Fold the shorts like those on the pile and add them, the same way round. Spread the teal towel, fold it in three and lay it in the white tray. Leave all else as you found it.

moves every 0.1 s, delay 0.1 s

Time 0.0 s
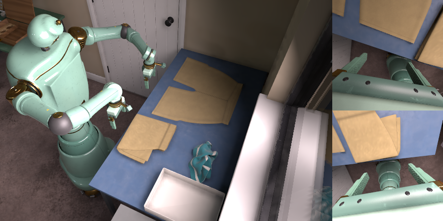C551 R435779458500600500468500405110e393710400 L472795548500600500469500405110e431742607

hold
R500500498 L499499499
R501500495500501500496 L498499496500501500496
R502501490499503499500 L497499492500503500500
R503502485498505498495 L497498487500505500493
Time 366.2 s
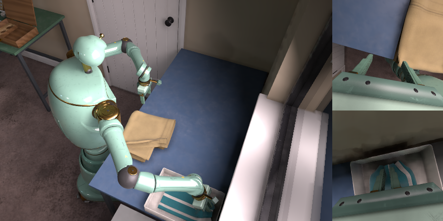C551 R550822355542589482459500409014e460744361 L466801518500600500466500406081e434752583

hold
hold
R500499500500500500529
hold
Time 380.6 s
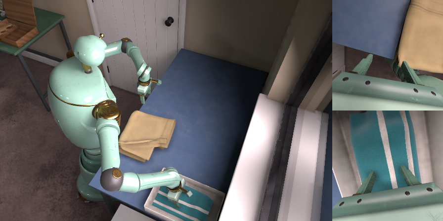C551 R517832370526596489459500409070e445740356 L466801518500600500466500406081e434752583

R495501502
R495501502
R495502502
R495502502
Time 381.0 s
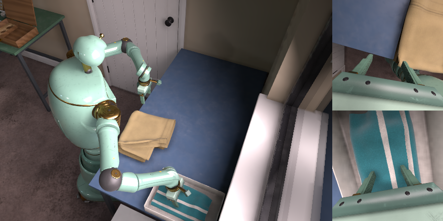C551 R515832371526596489459500409070e444740356 L466801518500600500466500406081e434752583

R495501502
R495501502
R495501502
R495502501
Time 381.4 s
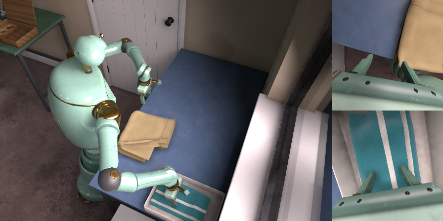C551 R513832372526596489459500409070e443739356 L466801518500600500466500406081e434752583

R494501501
R494501502
R495502502
R495502502
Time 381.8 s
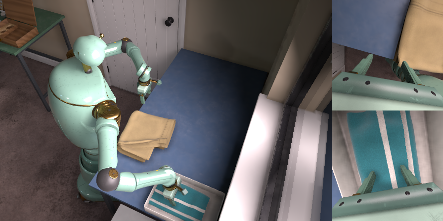C551 R511832372526596489459500409070e442739356 L466801518500600500466500406081e434752583

R495501502
R495501502
hold
hold
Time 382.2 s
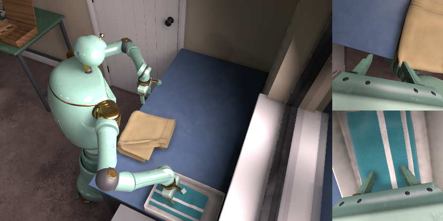C551 R510832373526596489459500409070e441739355 L466801518500600500466500406081e434752583

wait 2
R497501501
R496501501
R495501501
R495501502
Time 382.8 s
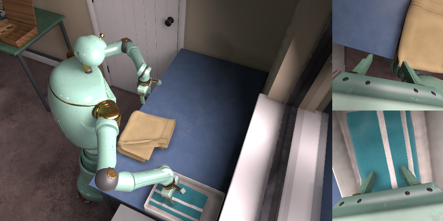C551 R509832373526596489459500409070e440738355 L466801518500600500466500406081e434752583

R495501502
R495501502
R495501502
R495501502
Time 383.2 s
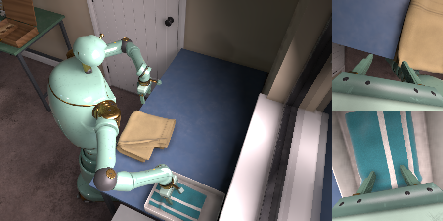C551 R507832374526596489459500409070e439738355 L466801518500600500466500406081e434752583

hold
hold
hold
hold
R499499500
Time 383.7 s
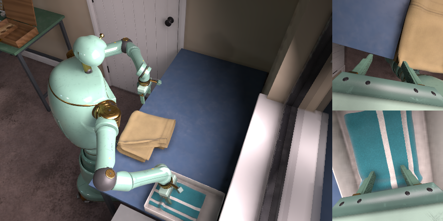C551 R506832374526596489459500409070e439738355 L466801518500600500466500406081e434752583

R500496500
R502491499500500501500
R505487497
R509487496
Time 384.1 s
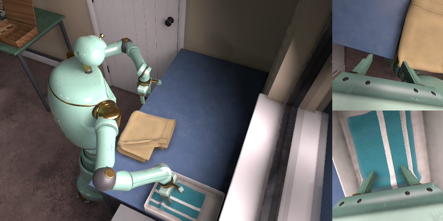C551 R507829374525596489459500409070e438737355 L466801518500600500466500406081e434752583

R512490495500500500503
R516494493
R519496491
R521496490
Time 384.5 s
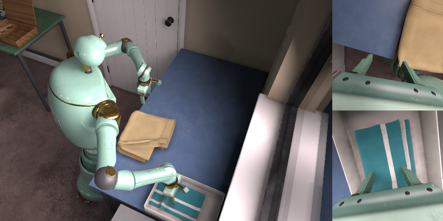C551 R513825372525596489459500409073e440736356 L466801518500600500466500406081e434752583

R522497490e512506501
R522498490
R522499490500500500503
R523500489
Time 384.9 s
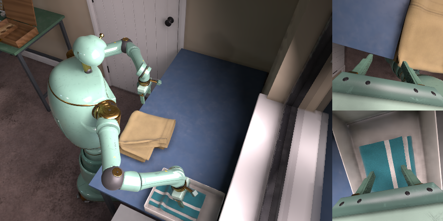C551 R523825367524596489459500409074e446738356 L466801518500600500466500406081e434751583

R524501489
R523503489
R522504490
R519505491
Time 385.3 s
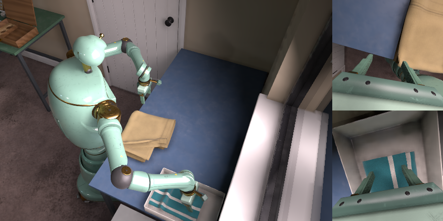C551 R533826363524596489459500409076e455740359 L466801518500600500466500406081e434752583

R514507493
R508509496
R503510498
R500509499
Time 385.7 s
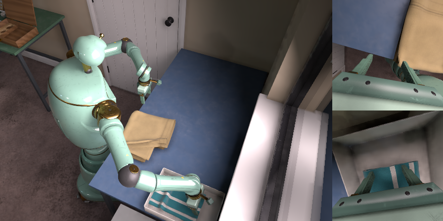C551 R538829360524596489459500409076e461742361 L466801518500600500466500406081e434752583

R500507500
hold
hold
hold
hold
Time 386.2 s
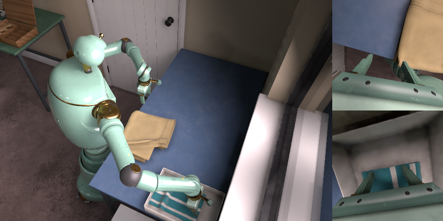C551 R539832360524596489459500409076e463743362 L466801518500600500466500406081e434752583

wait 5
R499502500
hold
R500501500
hold
hold
hold
R501501499
R503501498
R504501498
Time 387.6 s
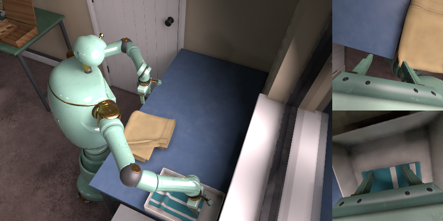C551 R539832360524596489459500409076e463743362 L466801518500600500466500406081e434752583

R505501498
R505501498
R505501498
R504501498
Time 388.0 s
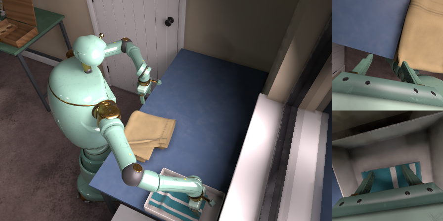C551 R541832359524596489459500409076e465743363 L466801518500600500466500406081e434752583

R504501497
R505501497
R505501498
R505501498
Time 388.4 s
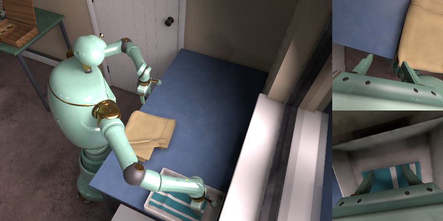C551 R543832358524596489459500409076e466744363 L466801518500600500466500406081e434752583

R504501498
R504501497
R505501497
R505501498
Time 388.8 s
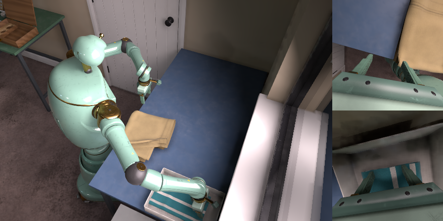C551 R545832357524596489459500409076e468744364 L466801518500600500466500406081e434752583

R504501498
R504501498
R505501497
R505501497
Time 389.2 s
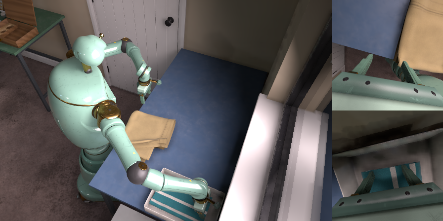C551 R547832357524596489459500409076e469745365 L466801518500600500466500406081e434752583

R504502498
hold
R501501499
hold
hold
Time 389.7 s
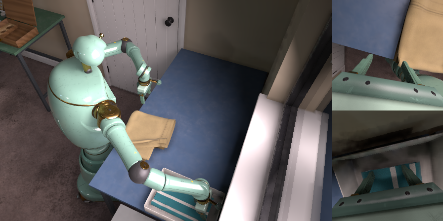C551 R548832356524596489459500409076e471745366 L466801518500600500466500406081e434752583

hold
R501501499
R503501499
R504502498
R504501498
R504501498
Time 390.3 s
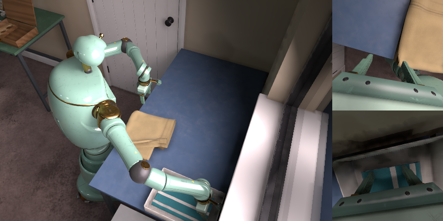C551 R549832356524596489459500409076e472745367 L466801518500600500466500406081e434752583

R504501498
R504501498
R503501498
hold
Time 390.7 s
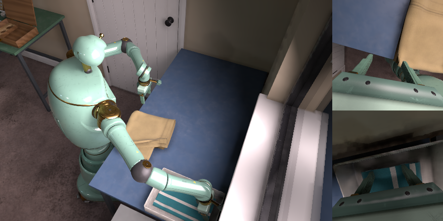C551 R551832355524596489459500409076e473746368 L466801518500600500466500406081e434752583

R501502499
hold
hold
R500498500
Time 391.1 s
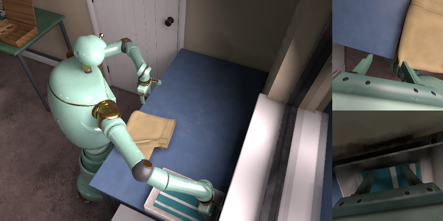C551 R551832355524596489459500409076e474746368 L466801518500600500466500406081e434752583

R499495499
R499490499500500499500
R499484500
R496477502
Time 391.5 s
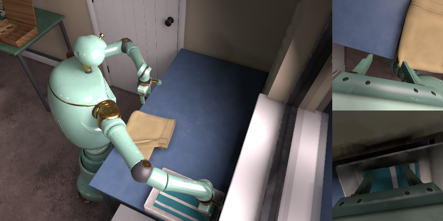C551 R551830354525596489459500409076e473745367 L466801518500600500466500406081e434752583

R493473504500500499503
R487471509
R483470513
R481472516
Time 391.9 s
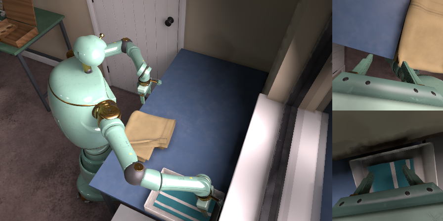C551 R548819356526596489459500409079e465742363 L466801518500600500466500406081e434752583

R481476517500499501500
R483479518e483497494
R485481518e488499496
R487482520
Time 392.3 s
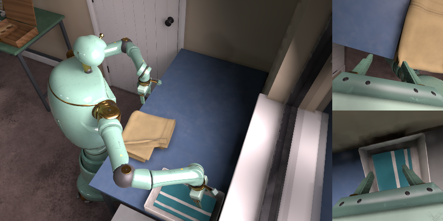C551 R540808363526596488460500409079e456740359 L466801518500600500466500406081e434752583

R488483522501500501500
R489483525501500502500
R490483527
R491484529
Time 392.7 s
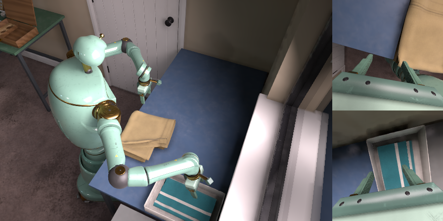C551 R535800373525596489460500409079e453738358 L466801518500600500466500406081e434752583

R492485530
R493486532e507502502
R494487534501500501500e511505503
R496488537
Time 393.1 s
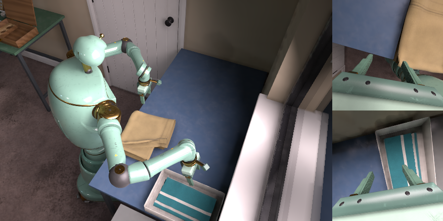C551 R532793386525596489459500409079e454737359 L466801518500600500466500406081e434752583

R497490538500500501500
R497491539500500501500
R498492541
R499494540501500501500
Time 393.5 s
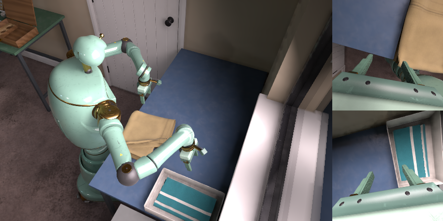C551 R530789402524597489459500409079e462738361 L466801518500600500466500406081e434752583

R500496537
R500497532
R501498525
R500499517
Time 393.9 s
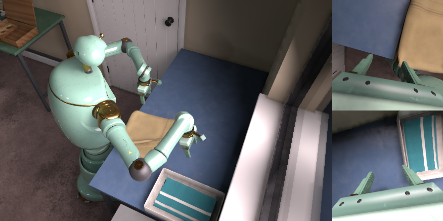C551 R530787418523597490459500409079e473741367 L466801518500600500466500406081e434752583

R500500510
R500500504
R500499501
hold
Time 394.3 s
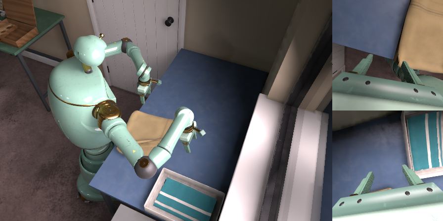C551 R530787423523597490459500409079e477742370 L466801518500600500466500406081e434752583

hold
hold
hold
hold
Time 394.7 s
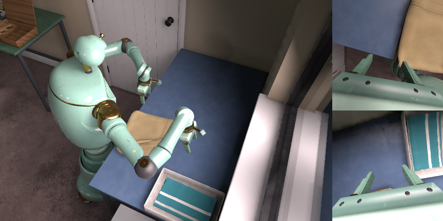C551 R530786423523597490459500409079e477742370 L466801518500600500466500406081e434752583

hold
hold
hold
hold
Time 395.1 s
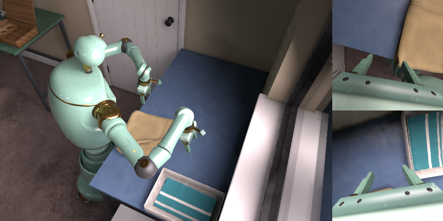C551 R530786423523597490459500409079e477742370 L466801518500600500466500406081e434752583

done
